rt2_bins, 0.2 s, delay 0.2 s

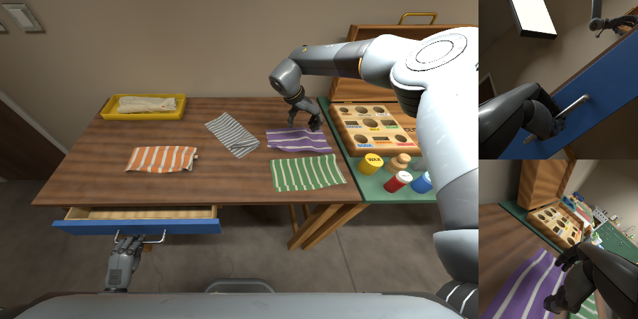R 666 -235 946, 0 -1 -100, 2 -100 1, 61, tips 16 8 124, 27 86 125, 6 86 125, -16 86 121. L 291 332 761, 85 0 -53, -53 0 -85, 0, tips 17 -39 123, 24 -52 125, 6 -49 123, -13 -51 121. Base. Head 0 52. Camera 128 0 1414, 61 0 -79, 0 -100 0

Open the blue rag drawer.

0 128 128 128 128 128 128 91 128 128 128 128 128 128 128 128 128 128 128 128 116 127 128 128 128 128 255 128 128 128 128 128 128 128 128 128 128 128 128 128 128 128 128 128
